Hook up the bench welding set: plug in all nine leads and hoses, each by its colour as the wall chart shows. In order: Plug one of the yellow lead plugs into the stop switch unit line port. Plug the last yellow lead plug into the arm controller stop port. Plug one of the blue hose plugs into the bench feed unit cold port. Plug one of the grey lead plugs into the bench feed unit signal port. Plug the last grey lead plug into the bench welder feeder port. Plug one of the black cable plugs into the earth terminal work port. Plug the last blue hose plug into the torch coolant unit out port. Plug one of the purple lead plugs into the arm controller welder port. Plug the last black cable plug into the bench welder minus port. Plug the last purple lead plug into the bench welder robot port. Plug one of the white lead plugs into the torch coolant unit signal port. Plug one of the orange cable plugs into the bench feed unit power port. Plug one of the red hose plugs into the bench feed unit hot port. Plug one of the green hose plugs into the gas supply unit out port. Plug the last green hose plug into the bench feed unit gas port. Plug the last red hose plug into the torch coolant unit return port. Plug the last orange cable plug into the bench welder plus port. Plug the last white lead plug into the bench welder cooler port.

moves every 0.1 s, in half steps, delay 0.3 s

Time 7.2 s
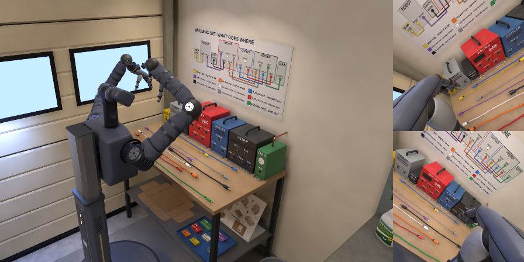C526 R465652651500600500574500567096t515488623i521606624m504606625r487607622l472604602e498641585 L416671746500600500426500432096t515512623i521394624m504394625r487393622l472396602e351687730

hold
R500496500 L500496500
R500490500e500490500 L500490500e500490500
R500480500e500478500 L500480500e498478500
R500470498e502468500 L500470498e498468500
R500460498e500462500 L498460498e500462500
R500452498e498458500 L500452498e504456501
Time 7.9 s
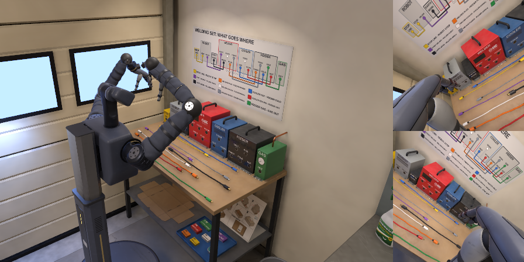C526 R465650651500600500574500568096t515488623i521606624m504606625r487607622l472604602e498639585 L416669747500600500426500432096t515512623i521394624m504394625r487393622l472396602e351685730

R500448500e496454501 L500448500e508452500
R500454500e498456500 L500454500e504456501
R498460500e500460500 L500460500e500460500
R498460500e500460500 L500460500e500460500
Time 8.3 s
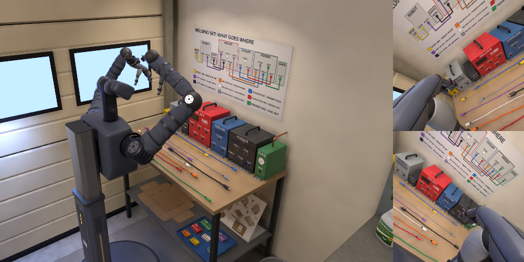C526 R465640651500600500574500568096t515488623i521606624m504606625r487607622l472604602e498629585 L416659746500600500426500432096t515512623i521394624m504394625r487393622l472396602e352675730

R500458500e500458500 L500458500e500458500
R500458500e500458500 L500456500e500458500
R500460498e500460500 L500460498e498460500
R500460498e500460500 L500460498e500460500
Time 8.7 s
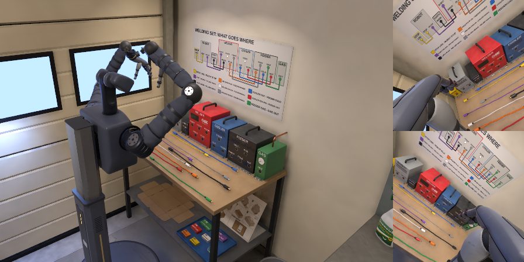C526 R464632651500600500574500567096t515488623i521606624m504606625r487607622l472604602e498623585 L416651746500600500426500432096t515512623i521394624m504394625r487393622l472396602e352668730

R500462500e500460500 L500460500e498460500
R500460500e500460500 L500460500e500460500
R500462500e500460500 L500462500e500462500
R500460500e500460500 L500462500e500462500
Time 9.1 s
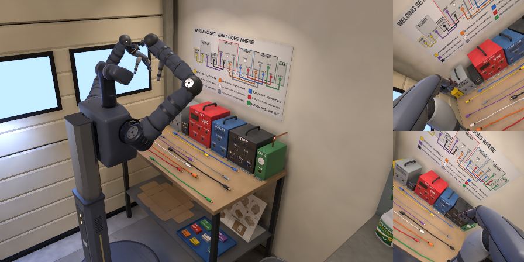C526 R465622651500600500574500567096t515488623i521606624m504606625r487607622l472604602e498611585 L416641746500600500426500432096t515512623i521394624m504394625r487393622l472396602e352657730

R500460500e500460500 L500460500e498460500
R500460498e500460500 L500460500e498460500
R500460498e500460500 L500460498e500460500
R500460500e500460500 L500460498e500462500
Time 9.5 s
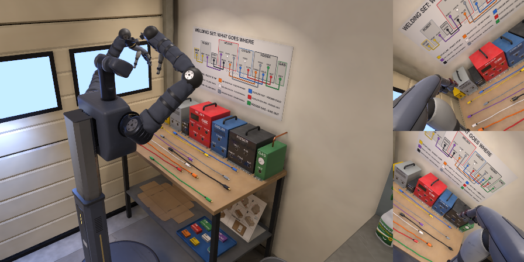C526 R465613651500600500574500567096t515488623i521606624m504606625r487607622l472604602e498602585 L416632746500600500426500432096t515512623i521394624m504394625r487393622l472396602e352648730

R500460500e500460500 L500460500e500462500
R500460500e500460500 L500460500e500460500
R500462500e502462500 L500462500e498462500
R500470500e504464499 L500470500e494466501
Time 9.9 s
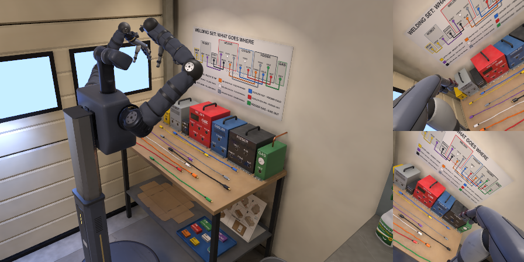C526 R465605651500600500574500567096t515488623i521606624m504606625r487607622l472604602e498596585 L416624746500600500426500432096t515512623i521394624m504394625r487393622l472396602e352642730

R500482498e504474499 L498480500e492476500
R500492498
L500498500
hold
